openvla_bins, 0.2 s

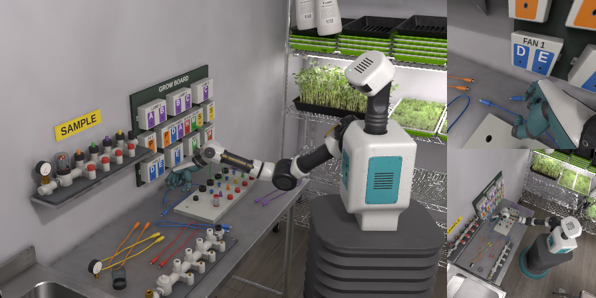R -187 172 1911, -20 98 -9, -93 -16 34, 19, tips 17 22 107, 17 70 108, 6 43 74, -10 40 66, -22 39 59. Base. Camera 975, 0 -92 -40

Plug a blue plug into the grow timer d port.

130 128 136 123 127 130 50 128 125 128 128 127 128 128 128 128 128 128 128 128 128 128 128 128 128
